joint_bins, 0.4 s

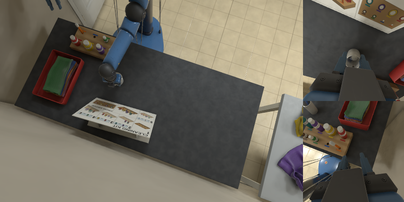R joints 46 -11 123 35 -102 -70, 378 -343 203, 47 32 -82, 56 -83 0, 40. L joints -3 38 47 0 -85 21, 646 186 118, 0 0 -100, 32 -95 0, 41. Torso joints 805. Base. Camera 826 516 1188, -16 -7 -98, -42 91 0

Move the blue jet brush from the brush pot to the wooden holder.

128 128 128 128 128 128 108 128 129 123 128 132 128 110 128 128 128 128
